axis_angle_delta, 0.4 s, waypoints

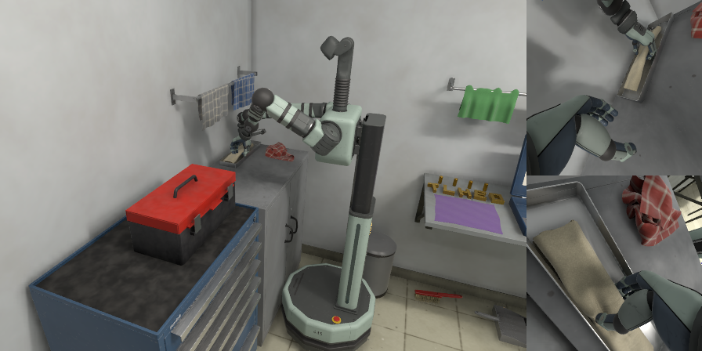R 653 -241 926, 54 13 -83, -84 -3 -54, 32, tips 12 16 104, 17 60 105, 3 62 105, -10 64 102. L 530 32 1030, 0 0 -100, -91 42 1, 51, tips 13 -8 104, 17 -71 105, 3 -71 105, -11 -71 102. Base. Camera -175 1589 1734, 31 -84 -44, -93 -36 2

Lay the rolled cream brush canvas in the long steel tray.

right position: -0.2 0.0 0.0; rotation: 0.30 0.95 0.10 0.1; gripper: 3.8; thumb: 0.0 -0.1 0.0; index: 0.0 0.8 -0.1; middle: 0.0 0.2 0.0; ring: 0.0 0.0 0.0
left position: 0.0 0.0 0.0; gripper: 5.1; thumb: 0.0 0.0 0.0; index: 0.0 -0.1 0.0; middle: 0.0 -0.1 0.0; ring: 0.0 0.0 0.0
base: 0.0 0.0 0.0
